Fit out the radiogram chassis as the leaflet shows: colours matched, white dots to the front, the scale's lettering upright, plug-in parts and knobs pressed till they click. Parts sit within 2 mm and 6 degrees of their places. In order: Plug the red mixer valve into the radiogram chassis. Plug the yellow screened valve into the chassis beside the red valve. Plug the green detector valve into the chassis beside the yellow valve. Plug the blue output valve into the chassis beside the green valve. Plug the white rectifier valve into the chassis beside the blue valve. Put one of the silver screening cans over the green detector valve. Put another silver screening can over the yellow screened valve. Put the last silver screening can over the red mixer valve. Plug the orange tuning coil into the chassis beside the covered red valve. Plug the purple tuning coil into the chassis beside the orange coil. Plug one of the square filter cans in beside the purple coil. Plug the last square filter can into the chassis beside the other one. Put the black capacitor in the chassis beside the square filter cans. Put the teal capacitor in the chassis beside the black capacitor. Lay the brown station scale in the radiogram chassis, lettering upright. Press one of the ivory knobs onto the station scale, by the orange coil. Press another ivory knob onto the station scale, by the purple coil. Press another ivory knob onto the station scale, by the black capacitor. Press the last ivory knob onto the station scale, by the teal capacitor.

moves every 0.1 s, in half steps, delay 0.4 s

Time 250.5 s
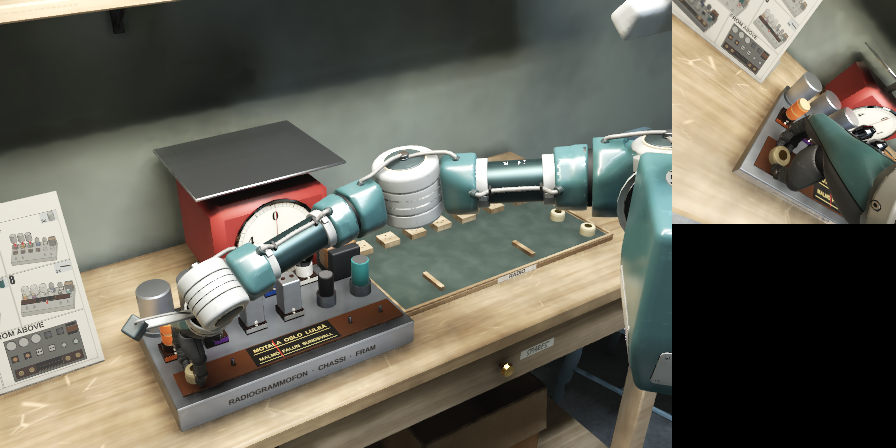C529 R444672454502600498453502588022t516529624i524566625m505564625r490543557l478542551e525609477

hold
hold
R505496499
R504490498
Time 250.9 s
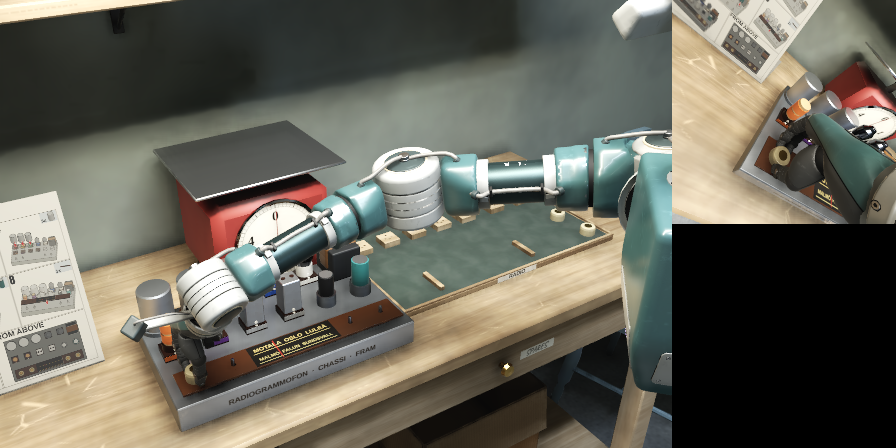C529 R444672454502600498453503588022t516528624i524566625m505564625r490543556l478542551e525610477

R504488498
hold
hold
R505498499
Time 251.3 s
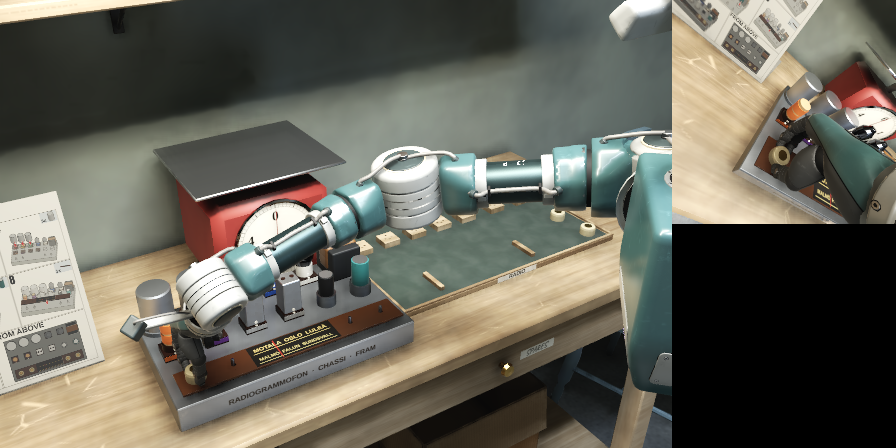C529 R444672454503600498453503588022t516529624i524566625m505564625r490543556l478542551e525609477

R505504499t501528489i498484495m500486494
Rt500510498i499495499m500495499
R503504499t500499500i500501500m500501500
Rt500499500i500501500m500501500
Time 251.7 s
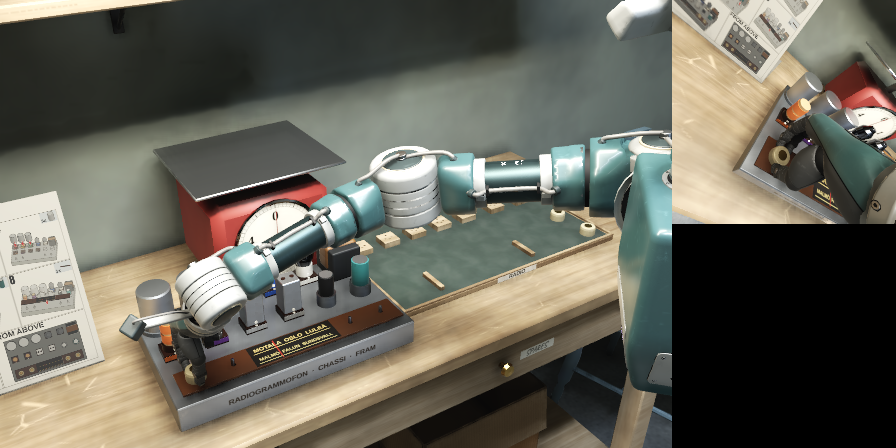C529 R444672454503600498453503588022t516529624i524566625m505565625r490543556l478542551e525609477

Rt500499500i500502500m500502500
Rt500498500i500502500m500502500
Rt500494500i500506500m500506500r500499501l500499501
Rt499489500i499511500m501509500r500499502l500500503
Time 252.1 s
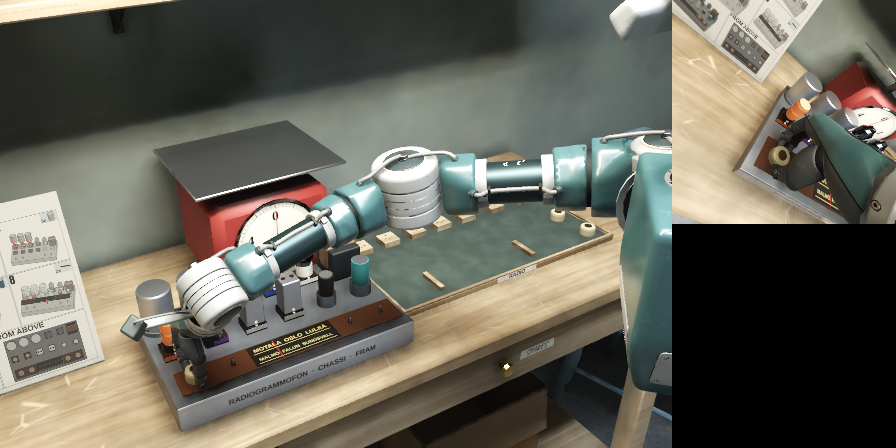C529 R444672454502600498453503588025t516527625i524568626m505566626r490543556l478542551e525609477

Rt499489500i499512500m501507500r500498506l501498505
Rt499495500i499510500r500499504l500499503
Rt500501500i500501500m501502500r500498504l501498505
Ri501496500m501503500r500498503
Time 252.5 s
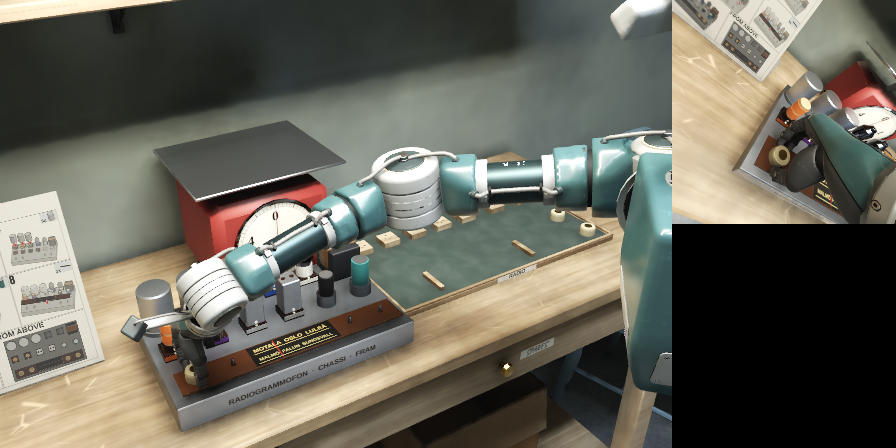C529 R444672454503600498453503588033t516523625i524571625m505570625r490542556l478541552e525610477

R504494498t500502500i501495500r500499503
R502468497m500503501r500500502l500500502e497478501
R503436499i500498500r500500502
R507406504m500499500r500500502
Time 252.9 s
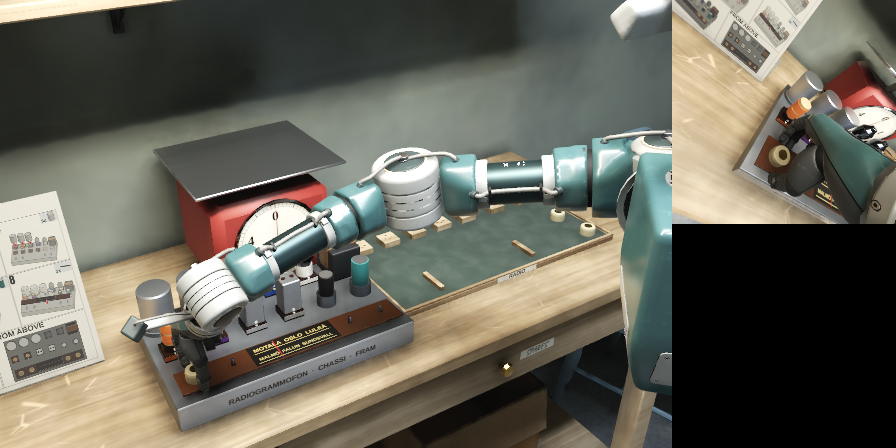C529 R444672454503600498453503588046t515517625i523580625m506574625r490540562l478539557e525610477

R517396510t500499500i500501500m500500499r500501501
R539408528r500501501
R565438548m500501500
R584472566500498500500
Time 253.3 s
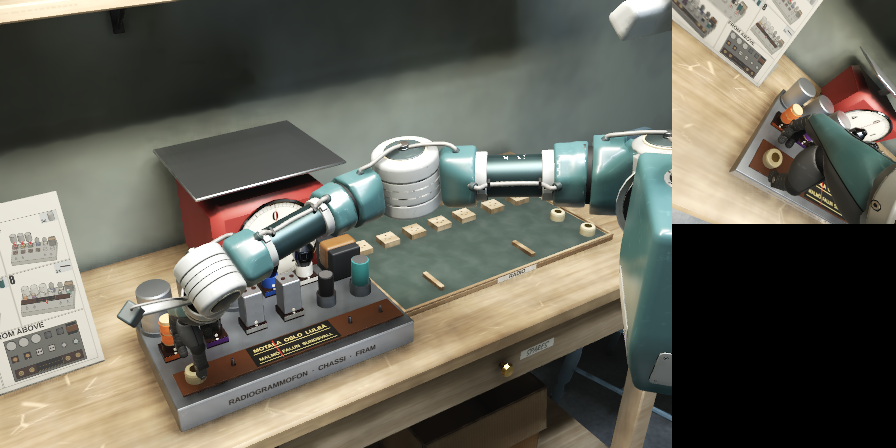C529 R444664454503600498453503588044t515518625i524576625m506577626r490539565l478539560e525606478

R593496571e556488605
R594508572501496498500
R594510570
R595512568499498497500
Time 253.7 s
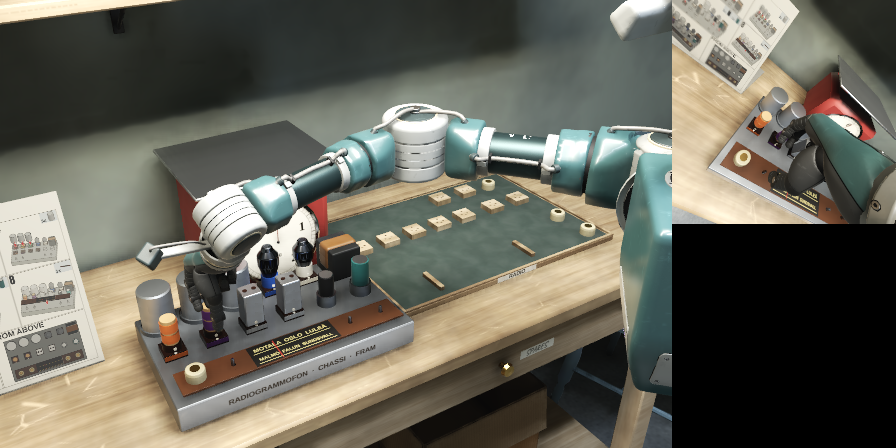C529 R453648461502600498452503588045t515517625i524577625m507577625r490540566l478539560e529597490

R595514568498498499500e579506582
R594512570e589502581
R594510570501496498500e593502571
R594510570e598502565
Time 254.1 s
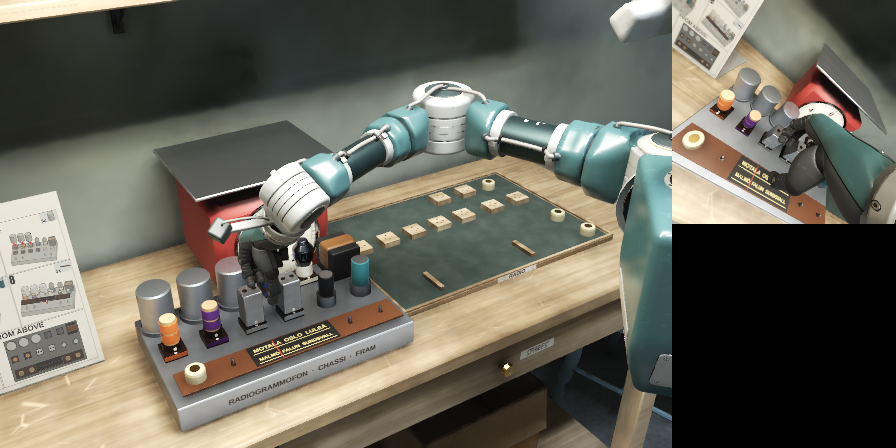C529 R472649477502600499450502587046t515517625i524577625m507578625r490540566l478539560e542596511

R594510570501496498500e608506562
R592508569e614502554
R592510569500498500500
R592510569500498500500
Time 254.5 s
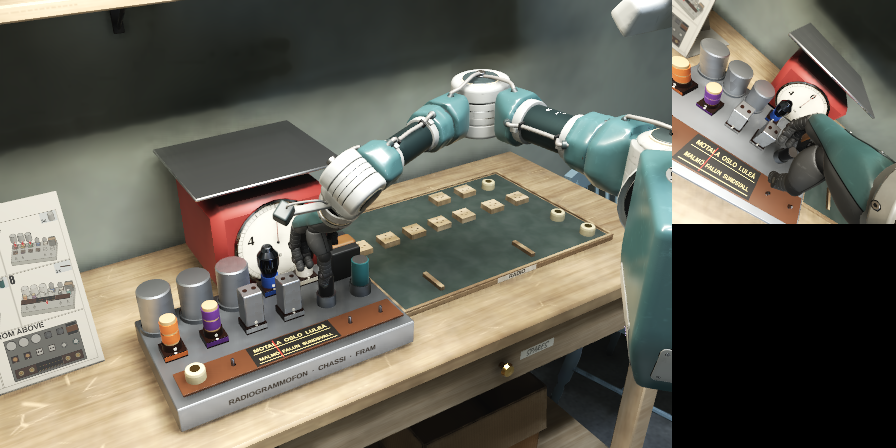C529 R491651491502600499448502586046t515517625i524577625m507578625r490540566l478539560e559597527

R592510569
R592510569500498500500
R592508569500496500500
R592508569
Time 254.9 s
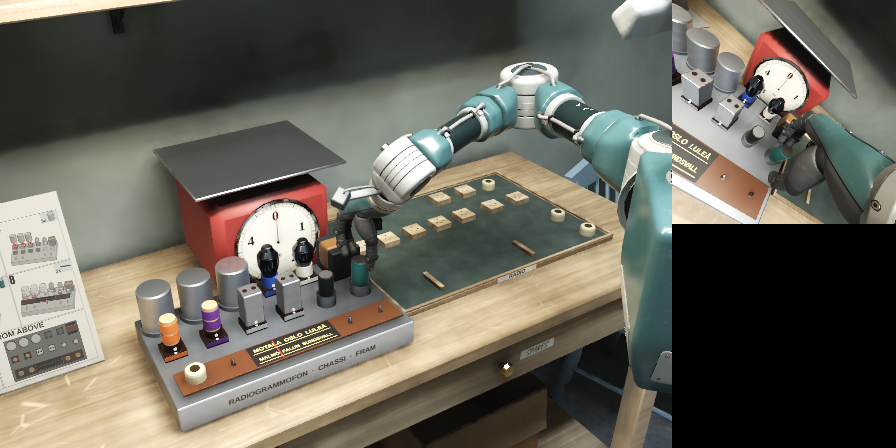C529 R509654506501600499447502585046t515517625i524577625m507578625r490540566l478539560e582597538

R592508569501498498500
R591508570501498498500
R591508570502496501500
R591508570
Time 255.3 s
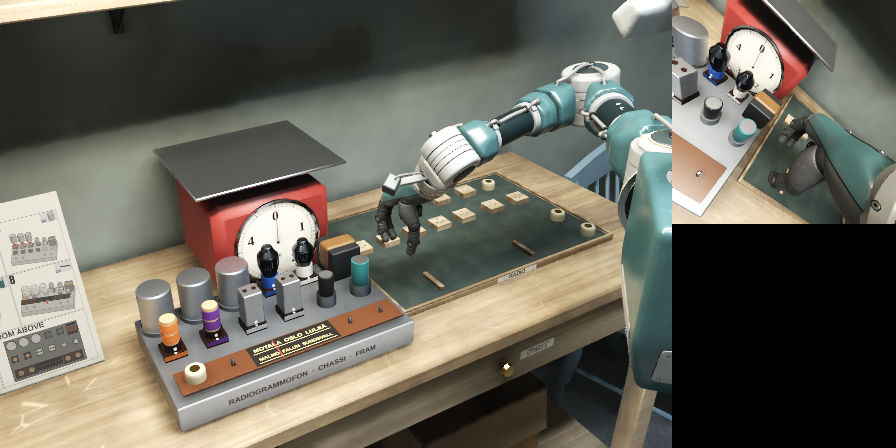C529 R528656521501600499445502584046t515517625i524577625m507578625r490540566l478539560e609599542

R591510570502498501500
R591510570500498500500e608504439
R591510570500498500500e599506435
R591508570500498500500e584504433
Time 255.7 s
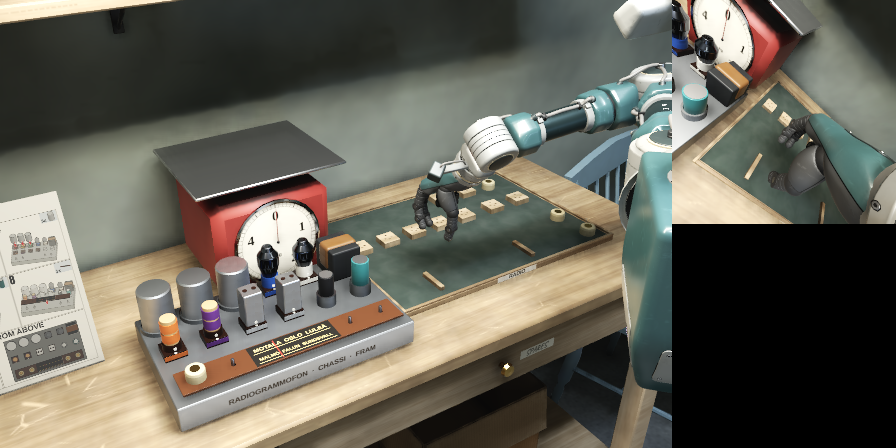C529 R546658536501600499443501582046t515517625i524577625m507578625r490540566l478539560e637598537

R591508570
R591510570502498501500
R591510570502496501500
R591510570e537490457
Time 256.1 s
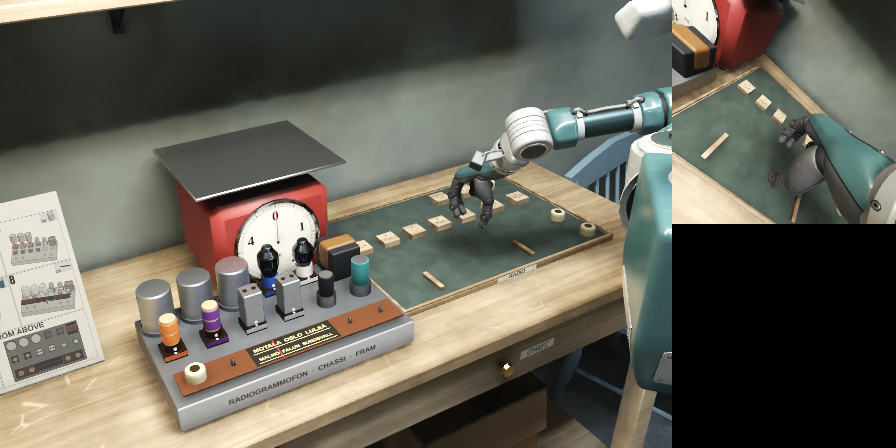C529 R565660551501600499442501581046t515517625i524577625m507578625r490540566l478539560e659598525

R590510572501498498500e526492469
R590510572501498498500e519490476
R590510572e512492484
R588510571502498501500e510506487
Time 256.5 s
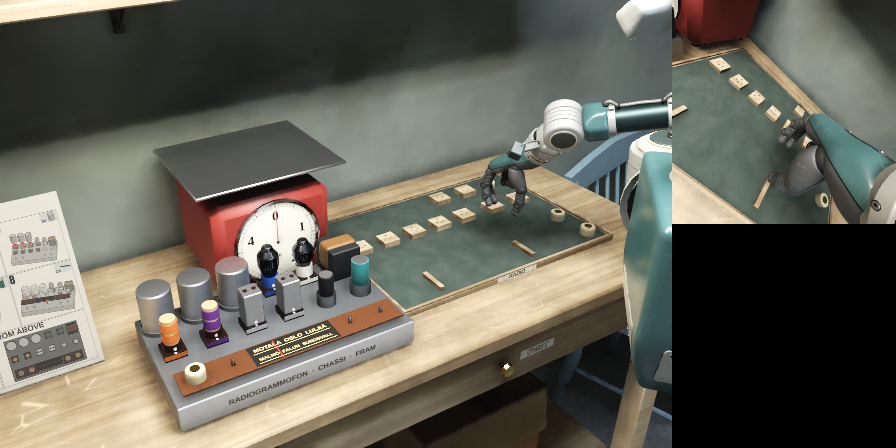C529 R584662565500600499440501580046t515517625i524577625m507578625r490540566l478539560e671595513

R589512569e506520494
R587516568501496498500e501530503
R579526563
R550538541
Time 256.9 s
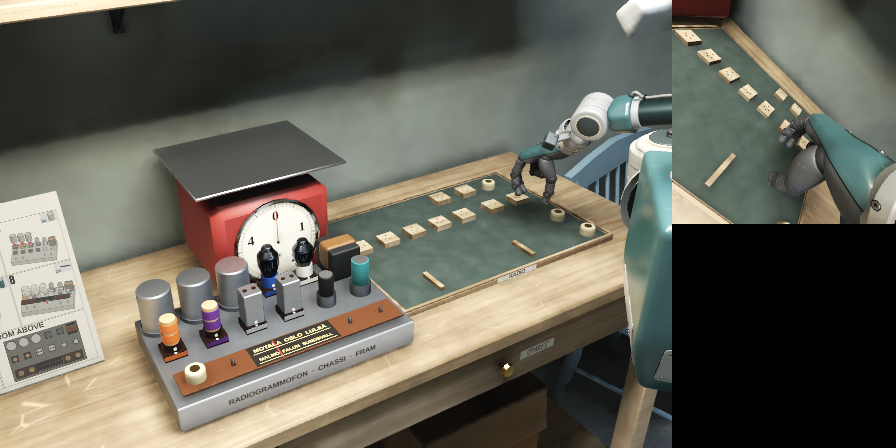C529 R602664580500600499439501579046t515517625i524577625m507578625r490540566l478539560e676593507

R520542517
R502530501
R498512496
hold
